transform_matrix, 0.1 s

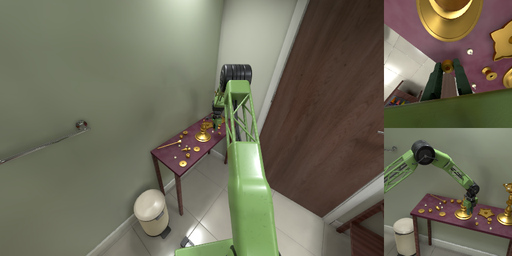R 969 -171 781, 0 0 -100, 99 14 0, 25. Base. Head -9 35. Camera 27 181 1504, 81 -12 -58, -15 -99 0
matrix: -0.140 0.990 0.002 0.969 0.990 0.140 -0.001 -0.171 -0.001 0.001 -1.000 0.781; gripper: 0.025
base: 0.000 0.000 0.000
head: -0.150 0.619

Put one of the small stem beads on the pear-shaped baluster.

matrix: -0.132 0.991 0.001 0.971 0.991 0.132 -0.001 -0.150 -0.001 0.001 -1.000 0.829; gripper: 0.000
head: -0.148 0.620
